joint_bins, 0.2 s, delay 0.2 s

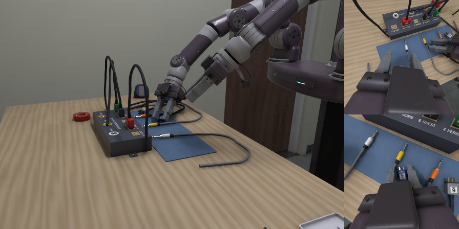R joints -5 40 59 35 62 28 -92, 633 -47 24, 45 46 -77, 71 -70 -1, 32. L joints 2 -7 81 55 -120 -17 104, 581 155 155, 66 -22 -72, -33 -94 -1, 50. Torso joints 676. Camera 839 950 366, -23 -92 -31, -97 24 1

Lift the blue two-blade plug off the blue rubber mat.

128 128 128 128 128 128 128 1 128 128 128 128 128 128 128 136 128
